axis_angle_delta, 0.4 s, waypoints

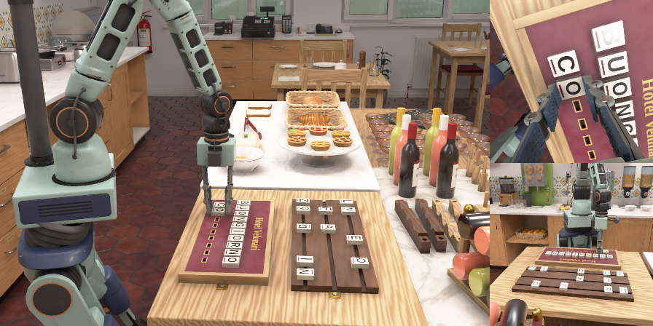R 361 26 36, 0 0 -100, 95 -31 0, 35. Base. Camera 131 -1329 629, 21 92 -33, 97 -22 -1

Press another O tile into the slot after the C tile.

rotation: 0.55 0.78 -0.30 0.4; gripper: 4.6
base: 0.0 0.0 0.0
